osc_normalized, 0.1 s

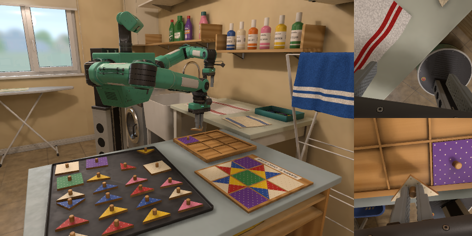R 531 -12 77, -1 -1 -100, -44 -90 1, 11. L 406 413 221, 0 0 -100, 0 -100 0, 110. Base. Camera 1021 -1092 439, -48 84 -26, 87 50 -1

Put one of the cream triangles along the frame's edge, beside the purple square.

[0.002, 0.010, -0.020, -0.001, 0.005, -0.020, 1.00, 0.000, 0.000, 0.000, 0.000, 0.000, 0.000, -1.00, 0.000, 0.000, 0.000]
